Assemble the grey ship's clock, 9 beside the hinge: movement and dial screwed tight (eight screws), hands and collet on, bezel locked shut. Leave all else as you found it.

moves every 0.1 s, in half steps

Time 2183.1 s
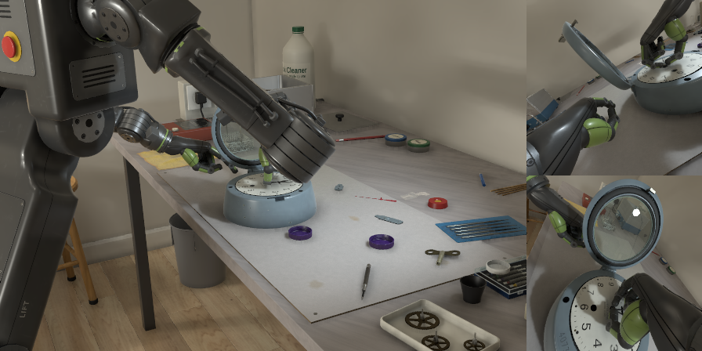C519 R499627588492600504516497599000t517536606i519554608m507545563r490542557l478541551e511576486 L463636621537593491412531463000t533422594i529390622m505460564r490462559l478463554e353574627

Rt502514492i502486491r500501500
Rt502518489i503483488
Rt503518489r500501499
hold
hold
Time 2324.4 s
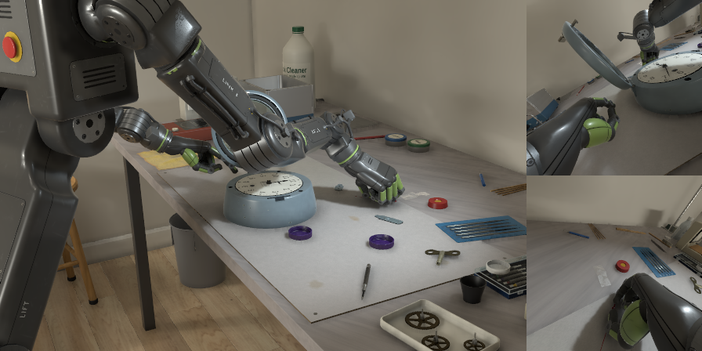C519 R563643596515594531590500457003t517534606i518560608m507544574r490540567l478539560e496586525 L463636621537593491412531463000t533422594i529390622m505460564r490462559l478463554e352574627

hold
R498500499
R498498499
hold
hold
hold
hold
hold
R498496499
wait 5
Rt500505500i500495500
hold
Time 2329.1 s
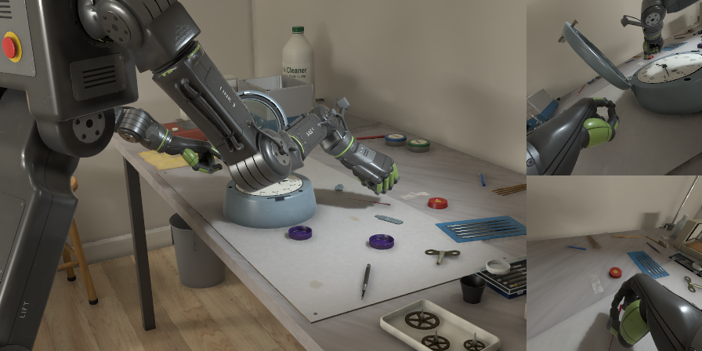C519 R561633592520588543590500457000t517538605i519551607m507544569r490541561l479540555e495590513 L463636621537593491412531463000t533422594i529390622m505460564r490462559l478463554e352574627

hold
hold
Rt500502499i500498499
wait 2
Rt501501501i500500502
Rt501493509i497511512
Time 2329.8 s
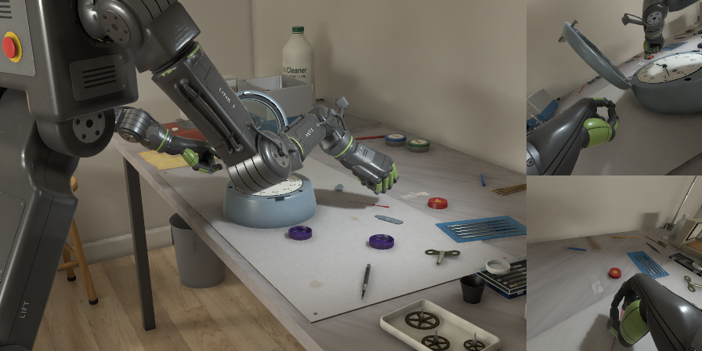C519 R561633592520588543590500457000t517538607i519551609m507544569r490541561l479540555e495590512 L463636621537593491412531463000t533422594i529390622m505460564r490462559l478463554e352574627

Rt500475518i495532518m500500502r500500501
Rt499459516i495547513r500500502l500500502
Rt498463508i499540503m499500505l500499503
Rt499475500r500500502
Rt499488498i502508498m500500503r500500502l500500502
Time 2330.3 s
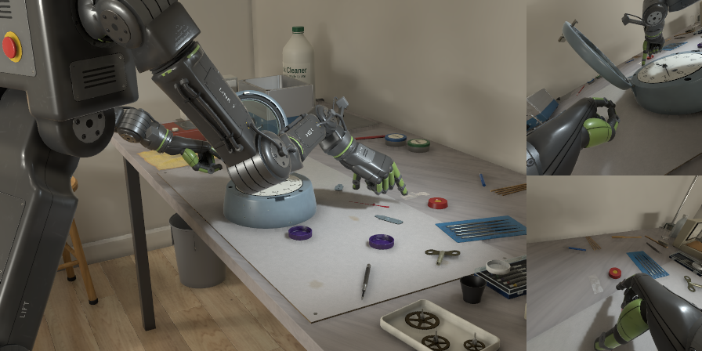C519 R561633592520588543590500457068t516491624i515604624m506543574r490541564l479539558e495590512 L463636621537593491412531463000t533422594i529390622m505460564r490462559l478463554e352574627

Rl500500502
Rt499498499r500500502
Rt499505501i499497501r500499501
Rt499516501i499489501
Rt500516501i500489501
Rt500512500i500487500
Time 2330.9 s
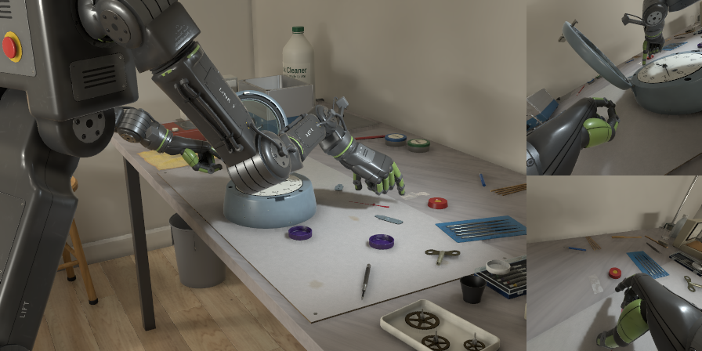C519 R561633592520588543590500457052t515502624i515595625m506543574r490540566l478539560e495590512 L463636621537593491412531463000t533422594i529390622m505460564r490462559l478463554e352574627

Rt500512500i500487500
Rt500514500i500487500
Rt500514500i500487500
Rt500510500i500488500
Rt500508500i500488500
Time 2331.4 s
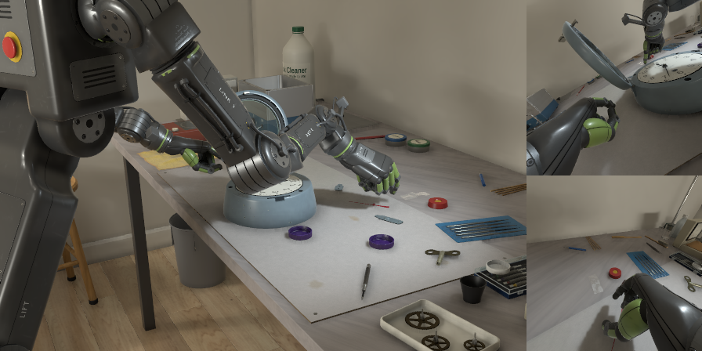C519 R561633592520588543590500457024t515521624i515575625m506543574r490540566l478539560e495590512 L463636621537593491412531463000t533422594i529390622m505460564r490462559l478463554e352574627

Rt500508500i500488500
Rt500510500i500488500
Rt500504500i500498500
Rt501514496i502486496m500500498r500500499l500500498
Rt500503500i500497500m499500500r499500500l501500500
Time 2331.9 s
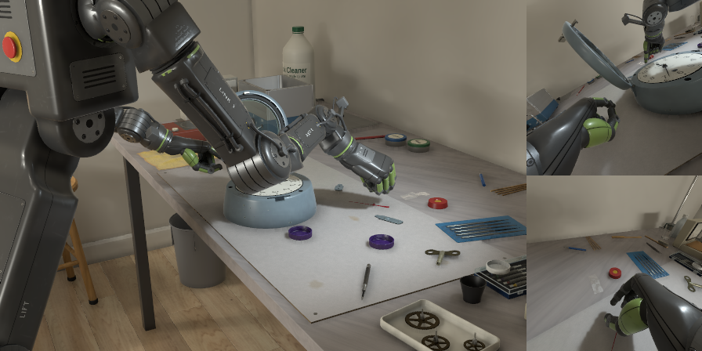C519 R561633592520588543590500457004t515533624i516560625m507543574r490540566l478539559e495590512 L463636621537593491412531463000t533422594i529390622m505460564r490462559l478463554e352574627

Rt501514495i502485495m500500499r500500499l501500499
Rt499496502i499503502m500500501r500500501l500500501
Rt501505499i501496499m500501500r500501500l500500499
Rt500495502i499506502m500500501r500500501l500500501
Rt500497501
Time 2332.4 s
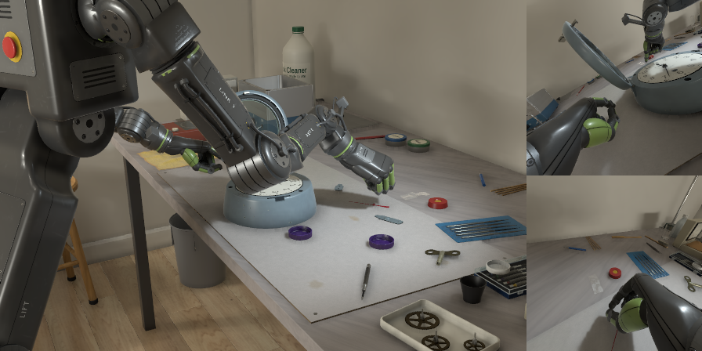C519 R561633592520588543590500457000t516537624i516556625m506544574r490540566l479539559e495590512 L463636621537593491412531463000t533422594i529390622m505460564r490462559l478463554e352574627

hold
hold
R498504499
R498512499
R498510499
hold
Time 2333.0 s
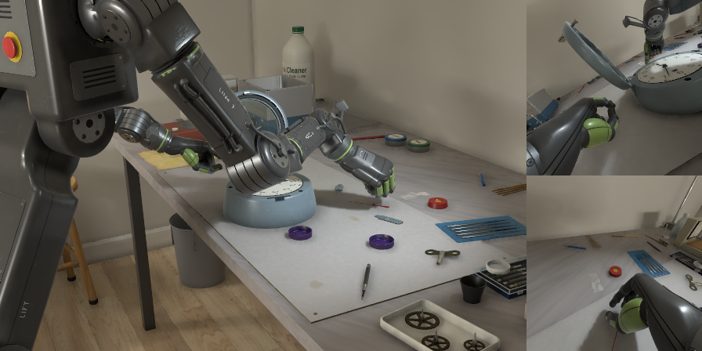C519 R561635592520588543591500457001t515535624i516558625m506543574r490540566l479539560e494590512 L463636621537593491412531463000t533422594i529390622m505460564r490462559l478463554e352574627

hold
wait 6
R494494487
R489490476497500501500
R486488471496500502500
R486486471496500502500
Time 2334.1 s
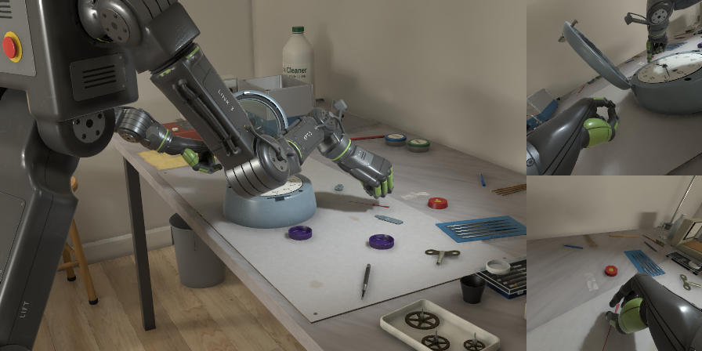C519 R559634588520589542590500457001t515535624i516558625m506543574r490540566l479539560e494591509 L463636621537593491412531463000t533422594i529390622m505460564r490462559l478463554e352574627

R487488472496500502500
R488490475496500502500
R492492483
hold
hold
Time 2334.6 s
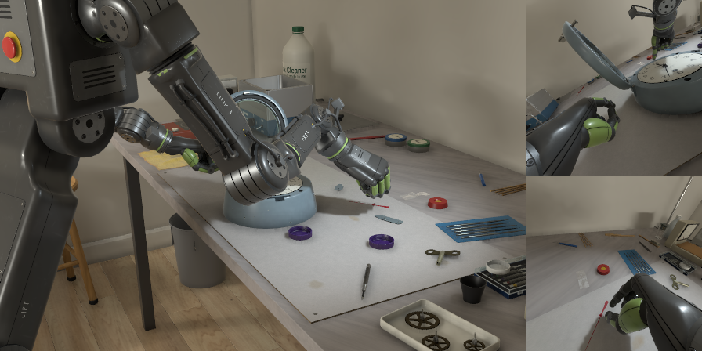C519 R556632583518590540590500457001t515535624i516558625m506543574r490540566l479539560e493592504 L463636621537593491412531463000t533422594i529390622m505460564r490462559l478463554e352574627

hold
hold
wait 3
R499506509500502500500e504496515
R499516519500506500500
R501518520500506500500
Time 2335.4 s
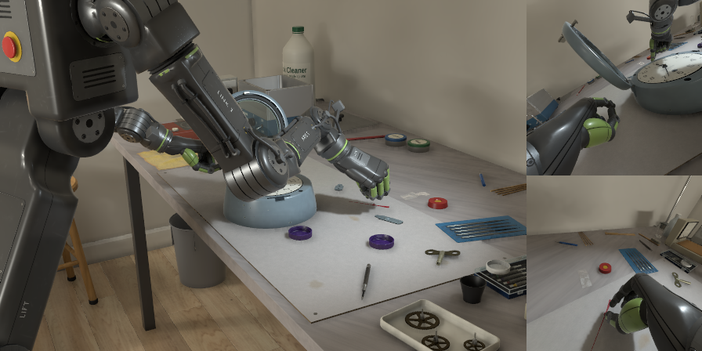C519 R557635586519590539589500455001t515535624i516558625m506543574r490540566l479539560e494592507 L463636621537593491412531463000t533422594i529390622m505460564r490462559l478463554e353574627

R501518517500506500500
R499514509
R499512502
hold
hold
hold
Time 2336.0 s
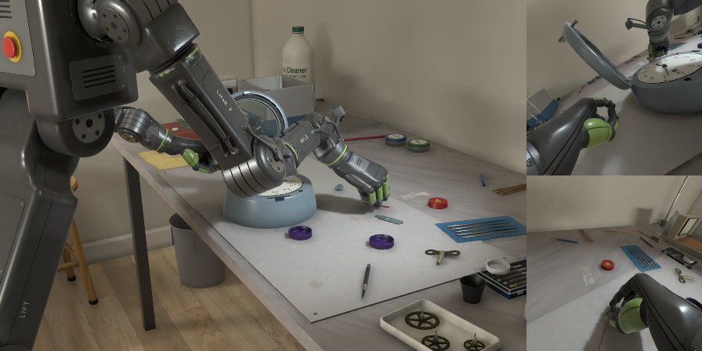C519 R557638588520590539588500453001t515535624i516558625m506543574r490540566l479539560e493592511 L463636621537593491412531463000t533422594i529390622m505460564r490462559l478463554e352574627

R498500499
hold
R498498499
Rt499499500
hold
hold
hold
hold
R499498497
hold
Rt499499501
Rt499499501
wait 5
R498492499
R497484498497500501500t499499499
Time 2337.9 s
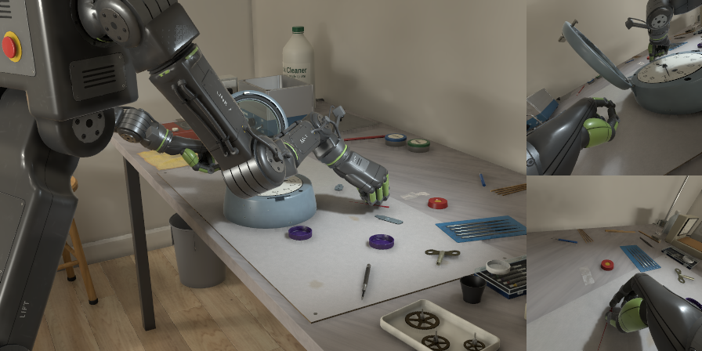C519 R557638588520590539588500453002t515534625i516558625m506543574r490540566l479539560e493592510 L463636621537593491412531463000t533422594i529390622m505460564r490462559l478463554e353574627

R497478493489500505500t500500499
R497478491483500508500
R497484493
R497494498496500502500
hold
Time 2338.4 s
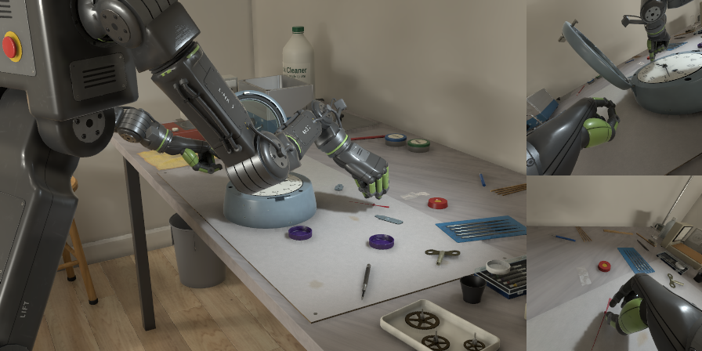C519 R556634586516594530588500453002t514534624i516558625m506543574r490540566l479539560e494590512 L463636621537593491412531463000t533422594i529390622m505460564r490462559l478463554e353574627

hold
Ri500501500
Rt500495502i499508502
Rt500481503i498523503
Rt501466501i499536500
Rt501462497i500536496
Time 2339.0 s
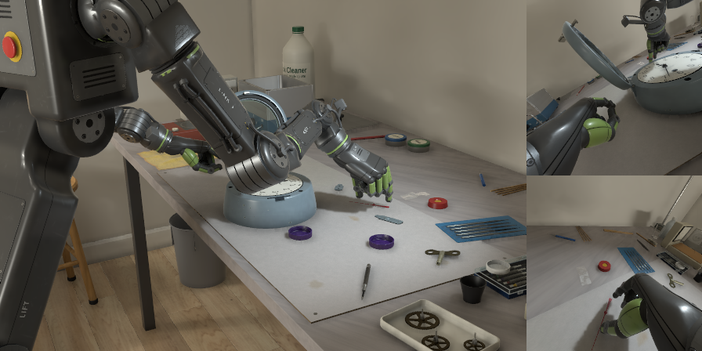C519 R556634586516594530588500453043t515509627i514589627m506543574r490540566l479539560e494590512 L463636621537593491412531463000t533422594i529390622m505460564r490462559l478463554e352574627

Rt501472496i501524496
hold
Rt500495499
hold
hold
Rt500508502i500486502
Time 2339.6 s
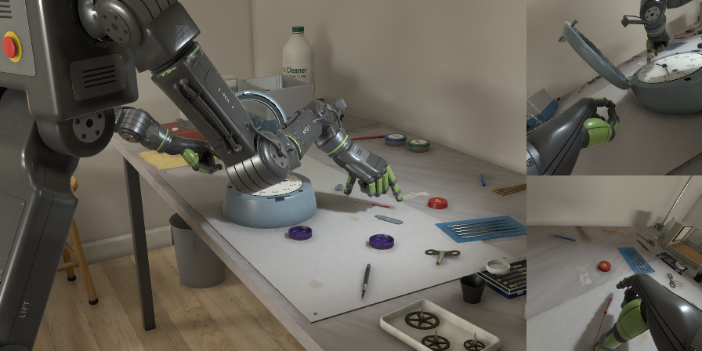C519 R556634586516594530588500453071t515488623i515605624m506543574r490540566l479539560e494590512 L463636621537593491412531463000t533422594i529390622m505460564r490462559l478463554e352574627

Rt500513501i500483498
Rt500514501i500486496
Ri500487484
Ri501488485
Rt500501497i501490489
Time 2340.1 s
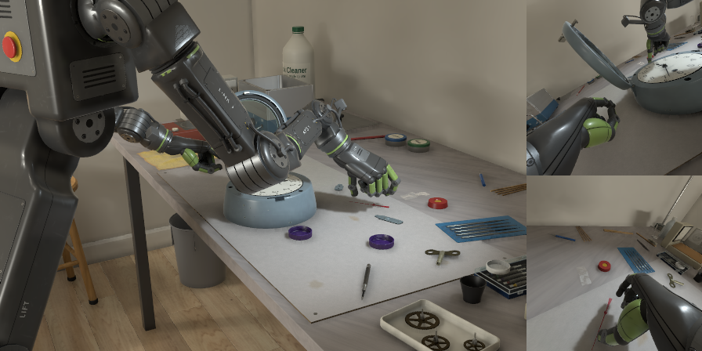C519 R556634586516594530588500453041t515504625i516577609m506543574r490540566l479539560e494590512 L463636621537593491412531463000t533422594i529390622m505460564r490462559l478463554e352574627

Rt500505493i501491497
Rt500511485i501488500
Rt500510484i501488500
Rt501509489
Rt501509495i501495499
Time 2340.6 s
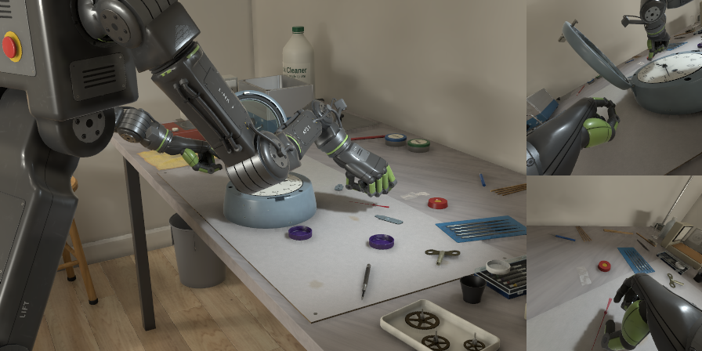C519 R556634586516594530588500453020t516518607i518562608m506543574r490540566l479539560e494590512 L463636621537593491412531463000t533422594i529390622m505460564r490462559l478463554e352574627

Rt501511499i500497500
Rt501510499i500498500
Rt501510500
Rt500502499i501496498r500500499l500500499
Rt500496500i500499500r499500500
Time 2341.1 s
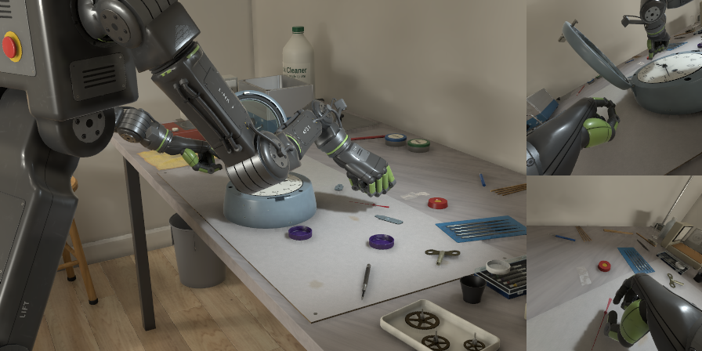C519 R556634586516594530588500453005t517530606i519558607m506543574r490540566l479539559e494590512 L463636621537593491412531463000t533422594i529390622m505460564r490462559l478463554e352574627

Rt500502500
Rt500503500
hold
Rt500503500r501500500
Rt501507497i501492496m500500498r501501498l501500499
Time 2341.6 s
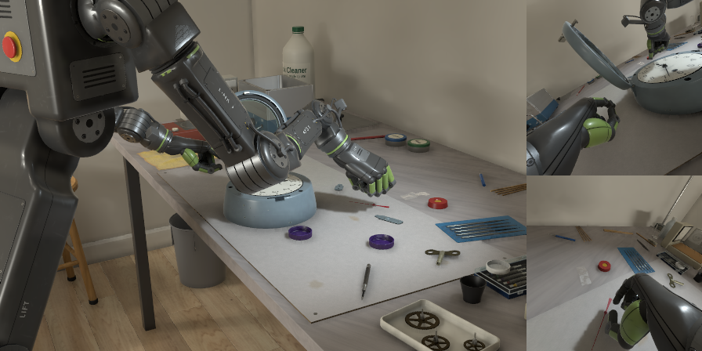C519 R556634586516594530588500453003t517533606i518559608m506543574r490540566l478539559e494590512 L463636621537593491412531463000t533422594i529390622m505460564r490462559l478463554e352574627

Rt500501500i500500499m500501500r500501500l501500500
Rt500500501i500502501m500500501r500500501l500500501
hold
hold
R497508498
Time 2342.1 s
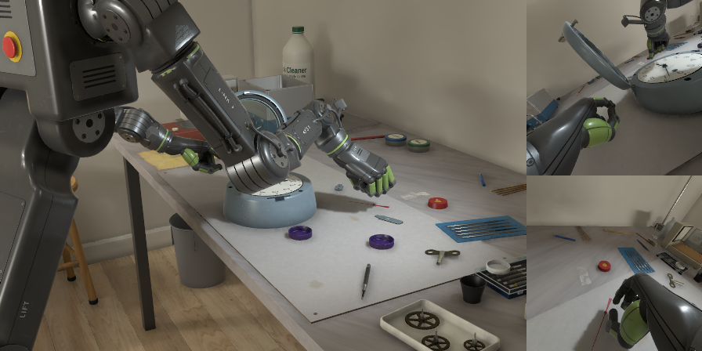C519 R556634586516594531588500453001t517535607i519559608m506543575r490540566l478539560e494590512 L463636621537593491412531463000t533422594i529390622m505460564r490462559l478463554e352574627

R495520497
R492526497
R492522497
R495512497
hold
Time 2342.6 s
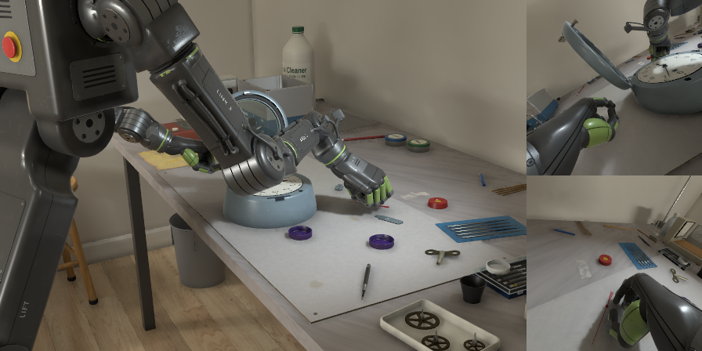C519 R555640586516594531588500453001t517535607i519559608m506543575r490540566l478539560e492592512 L463636621537593491412531463000t533422594i529390622m505460564r490462559l478463554e352574627

hold
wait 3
R505500503
R511502509
R511502512
R508502510
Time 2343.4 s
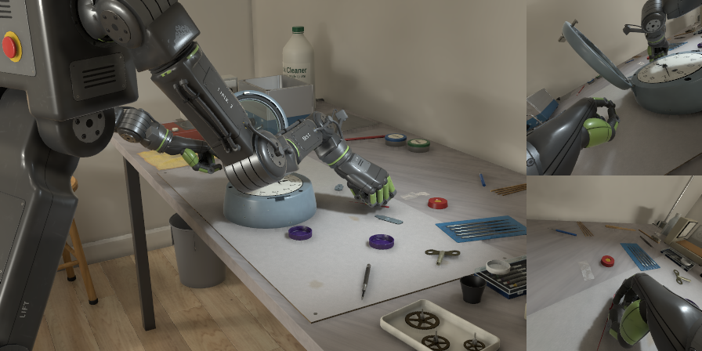C519 R557641588516594530588500453001t517535607i519559608m506543575r490540566l478539560e493591515 L463636621537593491412531463000t533422594i529390622m505460564r490462559l478463554e353574627

R502506504
R500506500
hold
hold
R498498499
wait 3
R498500499
hold
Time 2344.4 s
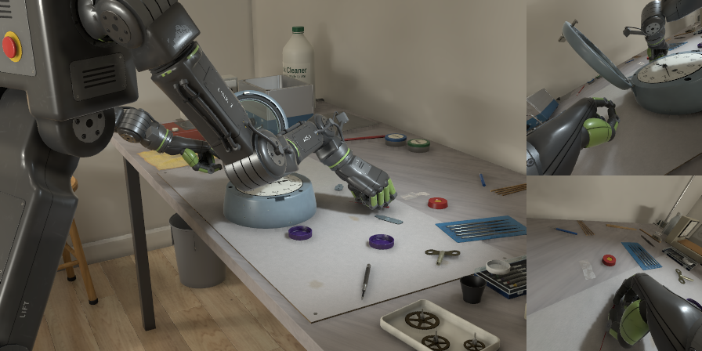C519 R557642588516594530588500453001t517535607i519559608m506543575r490540566l478539560e493590516 L463636621537593491412531463000t533422594i529390622m505460564r490462559l478463554e352574627

R498500499
R500500500
R499502497
hold
R498498499
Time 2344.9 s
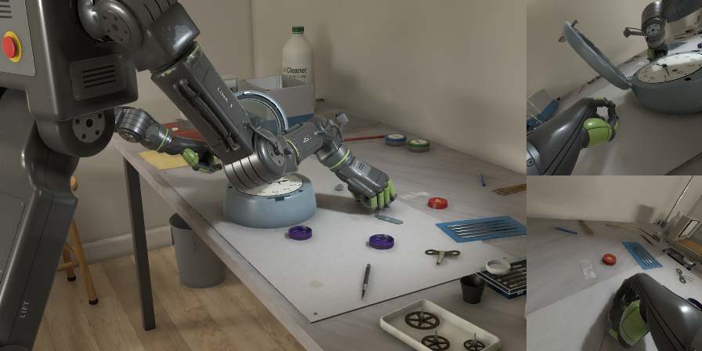C519 R557643588516594530588500453001t518535606i519559608m506543575r490540566l478539560e493590516 L463636621537593491412531463000t533422594i529390622m505460564r490462559l478463554e352574627

Rt500499500
hold
hold
hold
Ri499501500
hold
R499496497
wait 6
Rt500505500i501495500
hold
Ri501495500
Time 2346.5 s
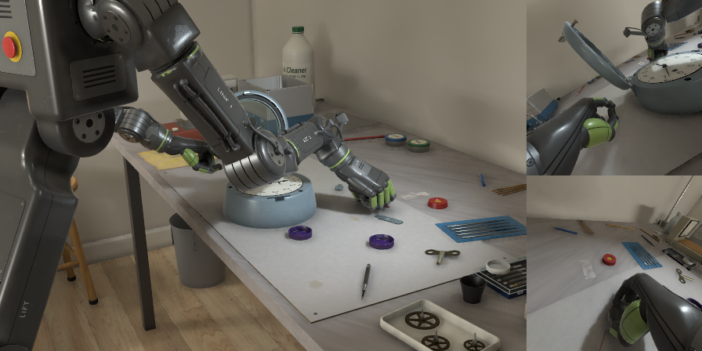C519 R557643588516594530588500453000t518538606i519556608m506543575r490540566l478539560e493590516 L463636621537593491412531463000t533422594i529390622m505460564r490462559l478463554e352574627

Ri500495500
hold
Rt500503500i500499500
Rt500499500i500499500
Rt500501498i501497498m500500499r500500499l501500499
Rt500503498i501495497m500500497r500500497l501500497
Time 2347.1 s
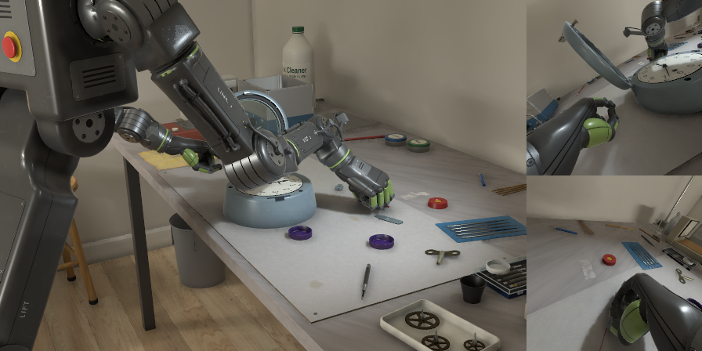C519 R557643588516594530588500453000t518539606i519552608m506543574r490540566l479539560e493590516 L463636621537593491412531463000t533422594i529390622m505460564r490462559l478463554e352574627

hold
Rm500500497r500500497l501500497
Rm500500497r500500497
Ri501497498m500500497r500500497l500500498
Rt500502499i500498499m500500497
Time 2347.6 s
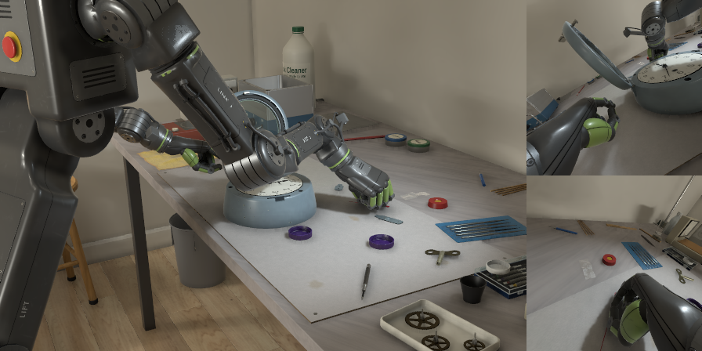C519 R557643588516594530588500453000t517539606i519551608m507543568r490540561l479539555e493590516 L463636621537593491412531463000t533422594i529390622m505460564r490462559l478463554e352574627

Rr500501498l500501499
hold
Rr499501500l500501500
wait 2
R498496499
R498494499
R500492500
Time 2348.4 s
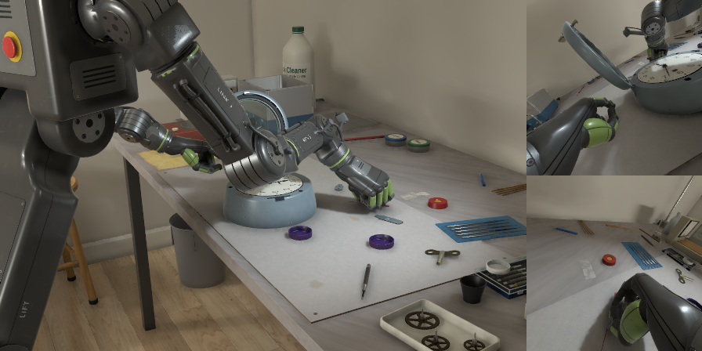C519 R557642588516594530588500453000t517539606i519551608m507543567r490541560l479540555e493590516 L463636621537593491412531463000t533422594i529390622m505460564r490462559l478463554e353574627

R501490498
R499486497
R498484499
R498484499
R500484500
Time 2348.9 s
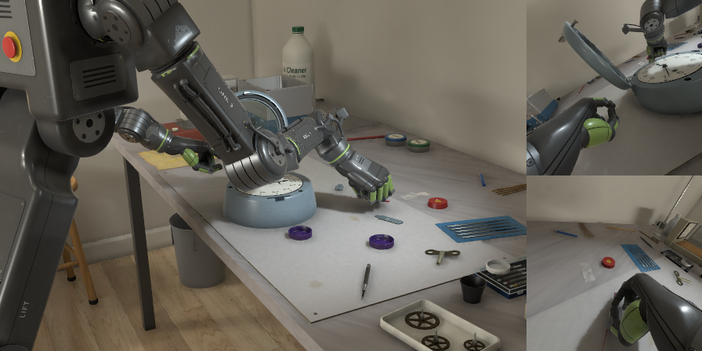C519 R557639588516594531588500453000t517539606i519551608m507543567r490541560l479540555e493590516 L463636621537593491412531463000t533422594i529390622m505460564r490462559l478463554e352574627

R498488499
R498490499
hold
hold
hold
